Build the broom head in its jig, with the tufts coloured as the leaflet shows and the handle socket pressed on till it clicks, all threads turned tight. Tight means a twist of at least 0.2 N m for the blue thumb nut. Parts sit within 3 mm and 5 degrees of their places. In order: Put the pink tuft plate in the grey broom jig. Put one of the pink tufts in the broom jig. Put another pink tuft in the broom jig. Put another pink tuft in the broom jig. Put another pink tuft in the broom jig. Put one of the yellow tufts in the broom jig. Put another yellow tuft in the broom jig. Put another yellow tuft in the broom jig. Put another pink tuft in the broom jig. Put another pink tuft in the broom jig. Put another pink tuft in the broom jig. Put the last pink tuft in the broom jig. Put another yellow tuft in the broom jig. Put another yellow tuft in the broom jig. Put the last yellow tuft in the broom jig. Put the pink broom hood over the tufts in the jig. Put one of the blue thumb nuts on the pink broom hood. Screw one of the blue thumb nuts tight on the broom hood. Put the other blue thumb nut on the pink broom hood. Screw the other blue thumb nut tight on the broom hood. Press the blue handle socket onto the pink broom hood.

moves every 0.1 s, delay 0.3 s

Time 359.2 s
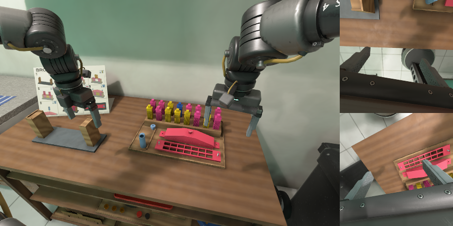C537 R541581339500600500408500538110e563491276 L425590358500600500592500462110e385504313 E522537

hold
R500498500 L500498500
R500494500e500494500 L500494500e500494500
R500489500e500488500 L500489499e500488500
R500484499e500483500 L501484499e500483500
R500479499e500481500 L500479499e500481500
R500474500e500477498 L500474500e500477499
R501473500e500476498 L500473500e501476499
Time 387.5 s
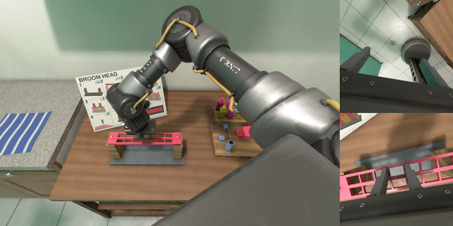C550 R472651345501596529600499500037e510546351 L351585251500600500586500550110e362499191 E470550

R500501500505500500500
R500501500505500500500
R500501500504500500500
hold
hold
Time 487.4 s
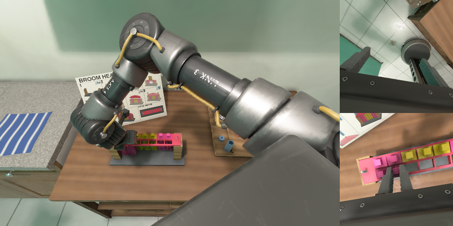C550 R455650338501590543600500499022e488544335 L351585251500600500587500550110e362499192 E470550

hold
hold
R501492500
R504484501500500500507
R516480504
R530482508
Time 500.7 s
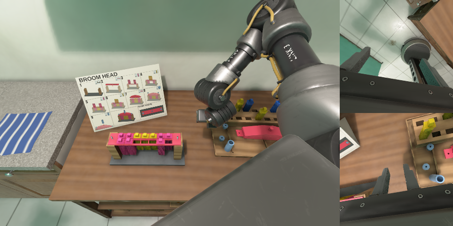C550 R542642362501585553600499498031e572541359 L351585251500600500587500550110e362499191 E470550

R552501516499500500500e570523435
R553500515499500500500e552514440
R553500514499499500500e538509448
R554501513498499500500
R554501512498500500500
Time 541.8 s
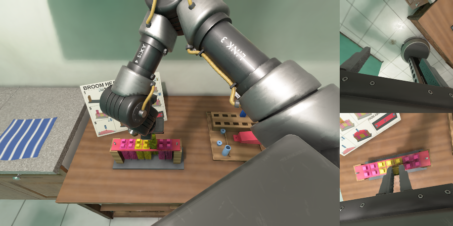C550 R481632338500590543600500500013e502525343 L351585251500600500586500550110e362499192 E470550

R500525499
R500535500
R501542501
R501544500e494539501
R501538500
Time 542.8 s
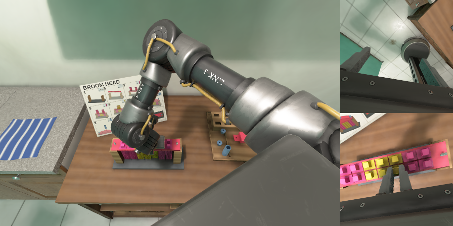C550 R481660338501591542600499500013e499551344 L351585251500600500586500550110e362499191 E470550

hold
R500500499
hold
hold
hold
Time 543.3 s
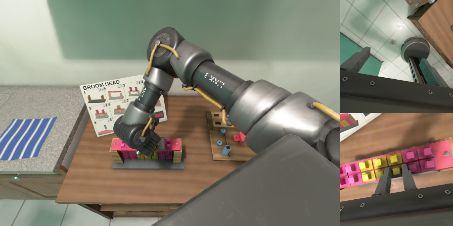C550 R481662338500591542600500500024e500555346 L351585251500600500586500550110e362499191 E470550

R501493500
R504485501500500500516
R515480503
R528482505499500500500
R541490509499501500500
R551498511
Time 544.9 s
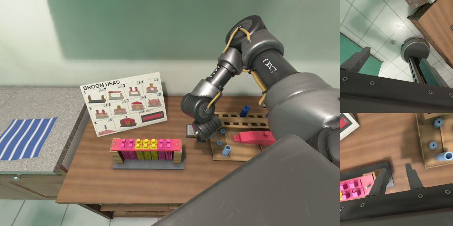C550 R532656348501592539600500496040e561555361 L351585251500600500586500550110e362499191 E470550

R555501511499501500500
R555502510499501500500
R554502511
R553502511499501501500
R553502511
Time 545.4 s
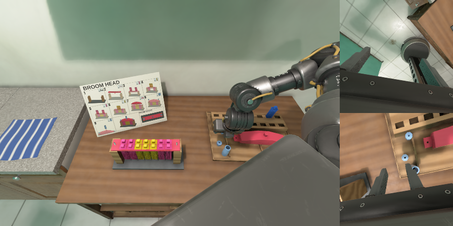C550 R564658355503593536600500494040e619559334 L351585251500600500587500550110e362499191 E470550

R554503511499501500500
R554505510
R553507510500501500500e514496471
R552509511
R551512511
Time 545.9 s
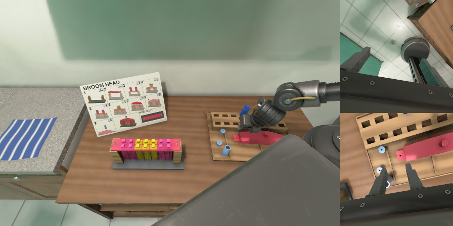C550 R591659360503594534600500492040e635555315 L351585251500600500586500550110e362499192 E470550

R547517509
R540521508500500500500
R528524506
R516526504
R507522502
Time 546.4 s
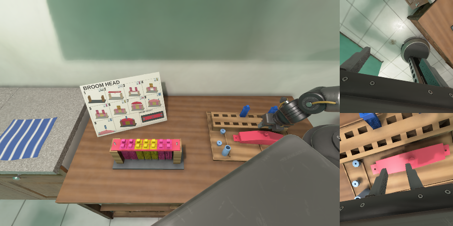C550 R618665366503594534600500491040e639553307 L351585251500600500587500550110e362499192 E470550

R502514500
R500507499
R500502499
hold
hold
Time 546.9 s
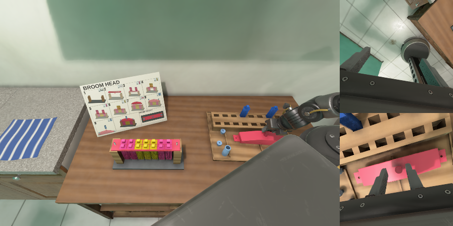C550 R627677368503594534600500491040e635556314 L351585250500600500587500550110e362499191 E470550

R501504499500498502500
R501508498500496504500
R501510498500496504500
R501511499
R501511499
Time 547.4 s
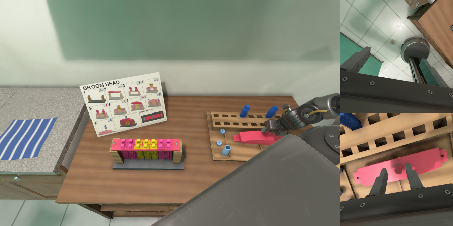C550 R627678368502594534600501492040e635557315 L351585251500600500586500550110e362499192 E470550

R500508500
R500504500
hold
hold
R500499500500500500460
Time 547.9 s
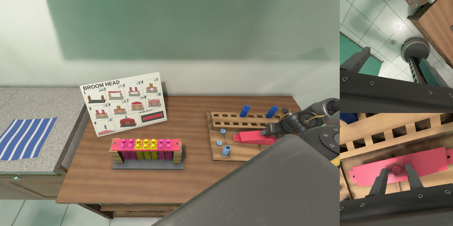C550 R628684367497594534600505496040e632560319 L351585251500600500586500550110e362499191 E470550

hold
R500500500
hold
hold
hold
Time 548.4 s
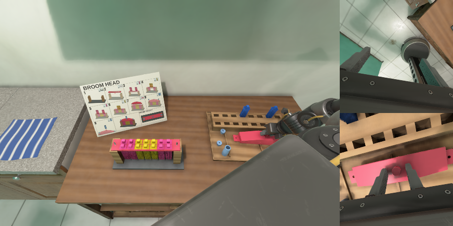C550 R628684367497594534600505496035e632560319 L351585251500600500586500550110e362499192 E470550

R500499500
R500492500
R500483500
R500470500e515483478
R500457499e517477471 Le500499500
R500449499
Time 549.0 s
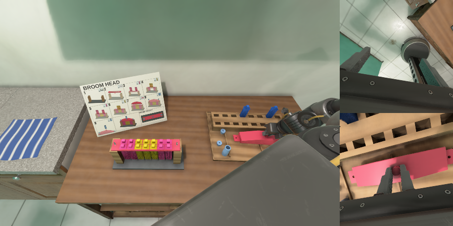C550 R628683367497594534600505496018e632559318 L351585251500600500586500550110e362499191 E470550

R499445500
R493445500
R485449498
R469463496
R455477494e500501500
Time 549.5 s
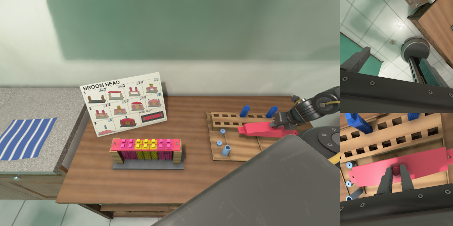C550 R627660367497594534600505496018e641548303 L351585251500600500586500550110e362499192 E470550

R446489492500499500500
R444496492500499500500
R445501491
R444502491499499500500
R444501491
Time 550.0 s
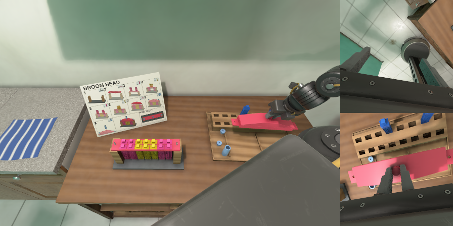C550 R610643364497594535600504496018e643544298 L351585251500600500587500550110e362499192 E470550

R445500491500500499500
R445500490500500499500
R444501491
R444501491e452522554
R443500491500499500500e440512557
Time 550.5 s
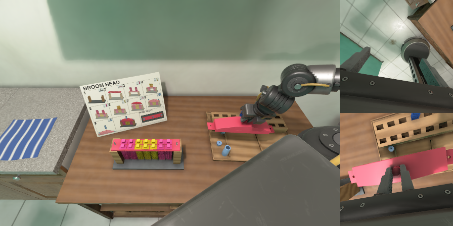C550 R580643359498594534600503497018e634552316 L351585251500600500586500550110e362499192 E470550

R443500491500499499500e429504558
R444500491e420496553
R444500490e415486546
R445500490500500499500e410479537
R445500490e408476526
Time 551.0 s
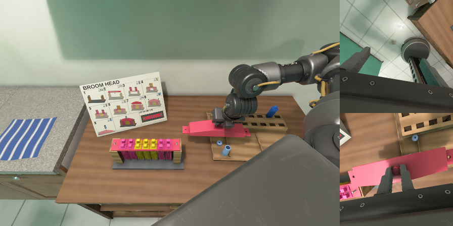C550 R550643354498594534600503498018e606560345 L351585251500600500586500550110e362499191 E470550

R445500490e410473514
R445500490e413469503
R446499490499499499500e419471494
R445499490e430481489
R445499491500499500500e442493487
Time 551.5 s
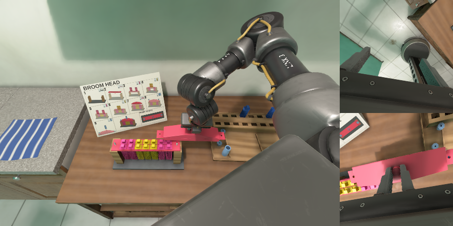C550 R520644349499594535600502498018e558550362 L351585251500600500587500550110e362499191 E470550

R446501491e449501485
R447500491
R453500492500499500500
R462499493
R474499495
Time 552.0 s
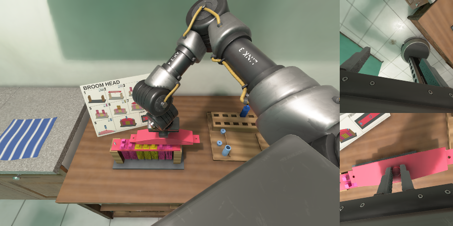C550 R491644344500594534600500499018e522542356 L351585251500600500586500550110e362499192 E470550

R485500497
R494500499
R499500500
hold
hold
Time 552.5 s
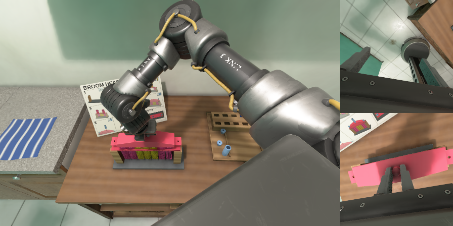C550 R473644341500594534600500500018e508543350 L351585251500600500587500550110e363499192 E470550

R500502499
R500504500
R500506500
R501506500
R501504500
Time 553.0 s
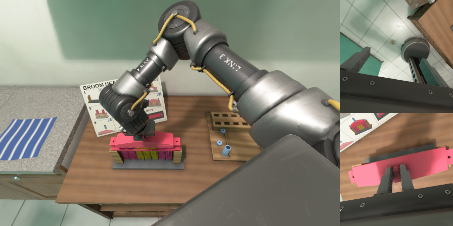C550 R472644341500594534600500500018e508543350 L351585251500600500586500550110e362499191 E470550

hold
hold
hold
R500503500
R500507500
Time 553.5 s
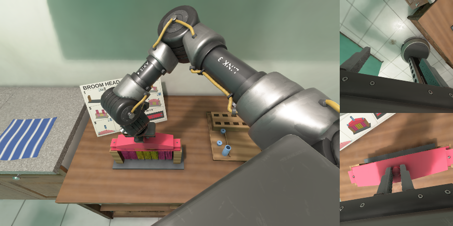C550 R472647341500594534600500500018e507545350 L351585251500600500586500550110e362499191 E470550

R500509500
R500507500
R500504500
hold
hold
R501500500500500500516
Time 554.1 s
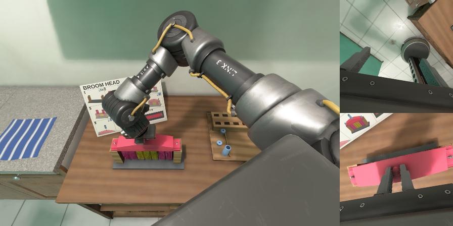C550 R472650341500594534600500500018e507548350 L351585251500600500586500550110e362499191 E470550

hold
hold
R500500500
R500496500
R501489500
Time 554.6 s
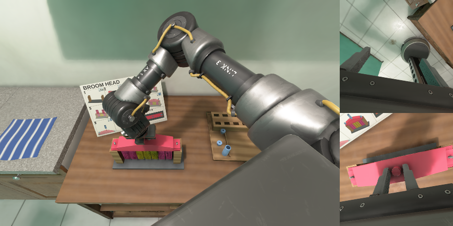C550 R472650341500594534600500500034e507548350 L351585251500600500587500550110e362499191 E470550

R505485501499499500510
R512486502499496500500
R522492504497491500500e525489511
R531501506495485500500
R540508508493480499500
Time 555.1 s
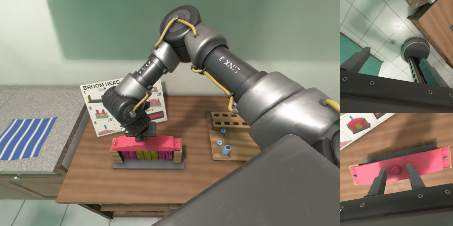C550 R474646341500594534600500502044e509545351 L351585251500600500586500550110e363499192 E470550

R548511509493477498500
R552512509493476498500
R553512508493475497500
R552511509493476496500e578517502
R552511509494476496500e573514496
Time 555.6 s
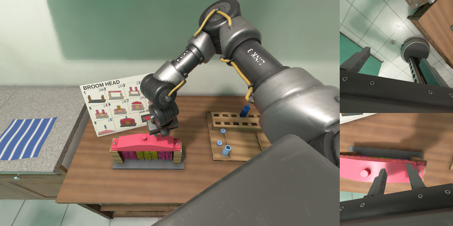C550 R493648345492597523594500534044e533544359 L351585251500600500587500550110e362499191 E470550

R553512509494476496500e566513490 Le500499500
R553512510494475495500e559512487 Le500499499
R554513510495475494500
R553514510496474493500
R551517510497480494500e537511485
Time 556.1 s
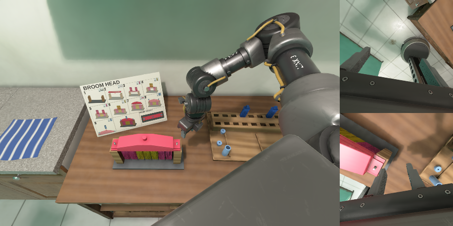C550 R522655350493599507570500572044e573552360 L351585251500600500587500550110e362499191 E470550

R549521510498490497500
R547526510
R545529510
R539531508
R529530506e515517488
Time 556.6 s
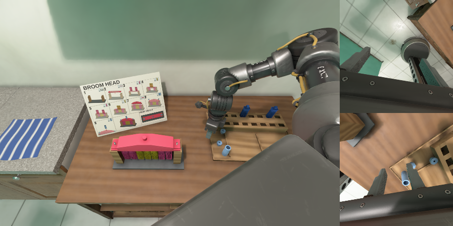C550 R549664356500600499543500590044e596557351 L351585251500600500586500550110e362499191 E470550

R519530504501500500500e506518493
R512531503
R505526502
R502519501
R501510500
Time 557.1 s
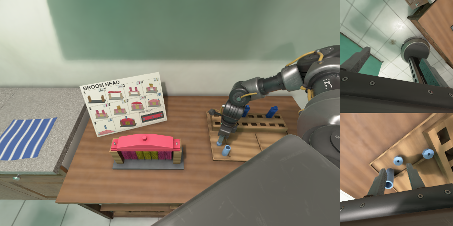C550 R565681359500600500543500590044e605566345 L351585251500600500587500550110e362499192 E470550

R500504499
hold
hold
hold
R500501500500504500496
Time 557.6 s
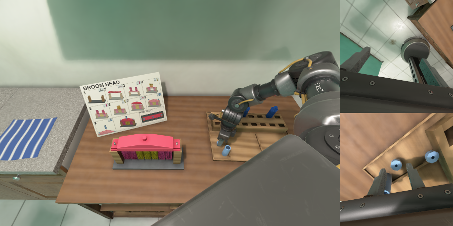C550 R566688359500600500543500590044e603570345 L351585251500600500586500550110e362499191 E470550

R500503500500509500500
R500504500500513500500
R500504500500515500500
R500504500500516500500
R500505500500516500500
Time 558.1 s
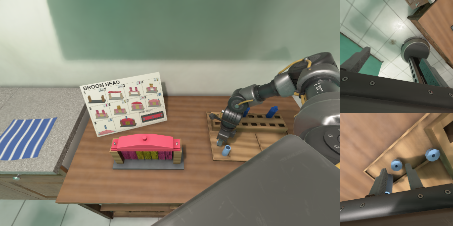C550 R566689359500600500551500586040e603571345 L351585251500600500587500550110e362499191 E470550

R500506500500514500500
R500508500500511500500
R500508500500506500500
R499507500
R500505500
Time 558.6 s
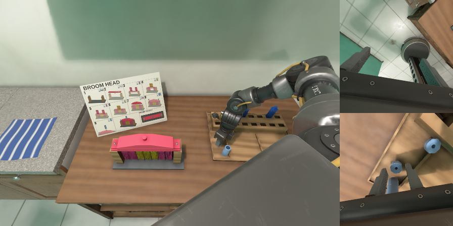C550 R567692359500600500573500569040e602574345 L351585251500600500587500550110e362499192 E470550

R500502500500500500460
hold
hold
hold
R500498500
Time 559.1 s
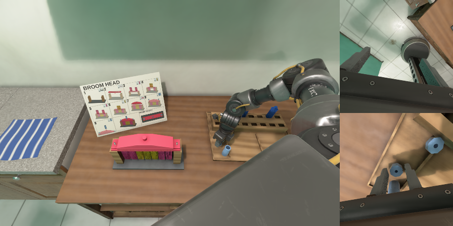C550 R566695360500600500575500566029e601576345 L351585251500600500587500550110e362499191 E470550

R500492500
R500484500
R501471499
R500458500e516474496
R500450500e518471494
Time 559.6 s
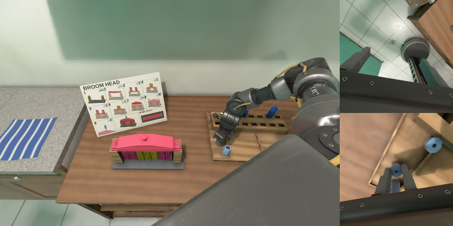C550 R566692359500600500575500566024e602575345 L351585251500600500586500550110e362499191 E470550

R500448499e516473493
R499448499
R498449500
R493455498
R489463496500499500500
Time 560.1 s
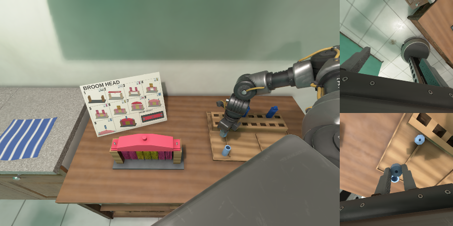C550 R566668359500600500575500566024e610562342 L351585251500600500587500550110e362499192 E470550

R487474496500493499500
R485483496499486499500
R482489495499476500500
R480491494500469500500
R476493492500465500500
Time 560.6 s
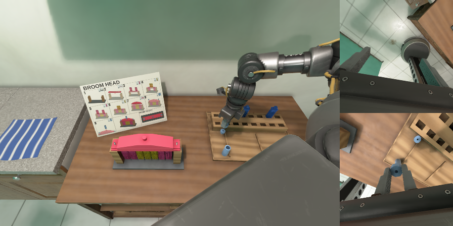C550 R562649358500600501570499571024e614554340 L351585251500600500587500550110e362499192 E470550

R473496491500465500500e476495517
R470499490499465500500
R469499491499465500500
R468500490500465500500
R468500490500465501500
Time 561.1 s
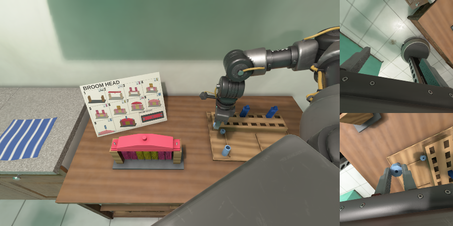C550 R549645354500600500518500598024e605553346 L351585251500600500586500550110e362499192 E470550

R469500489500466501500
R469499489500466500500
R468500490500465500500e464497513
R468500490500465500500e462495511
R468500490500465500500e459489510
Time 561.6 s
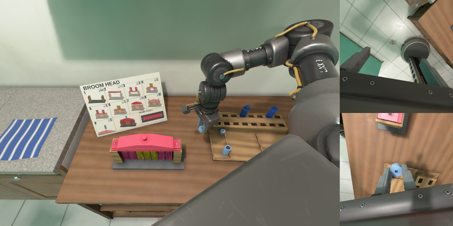C550 R532645348500600500454500589024e589553355 L351585251500600500587500550110e362499191 E470550

R468500490500465500500e461490509
R470499490500467500500e464495506
R472500490499470500500
R481502493500478500500
R489503497500487501500
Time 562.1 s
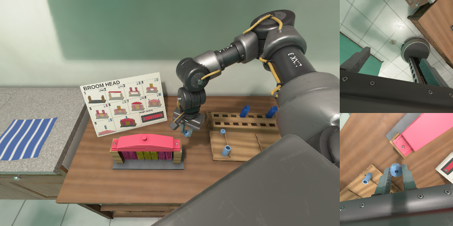C550 R515646343500600500409500542024e568551361 L351586251500600500587500550110e362499192 E470550

R496503499
R499501500500499500500
hold
hold
R500505499500497500500
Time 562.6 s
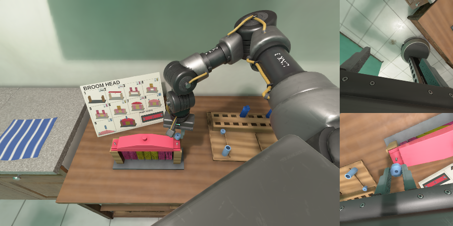C550 R507646341500600500401500515024e558551362 L351586251500600500587500550110e362499192 E470550

R500510499500493500500
R500514499500491500500
R500515499500491500500
R500512499500494500500
R500508499
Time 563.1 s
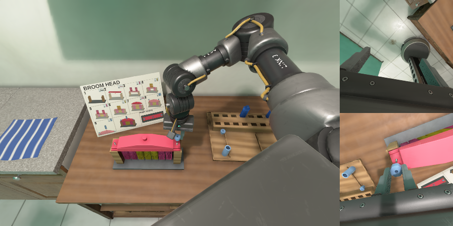C550 R507649340500600500400500508024e557552362 L351586251500600500587500550110e362499192 E470550

R500506500
R500506500
R500505500
R500504500
hold
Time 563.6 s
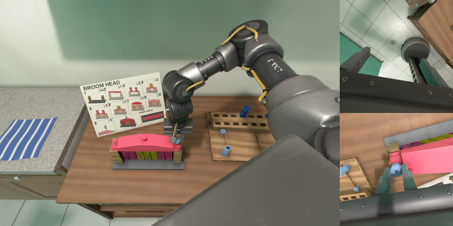C550 R507655340500600500400500501024e556557362 L351586251500600500586500550110e362499192 E470550

R500502499
hold
hold
hold
hold
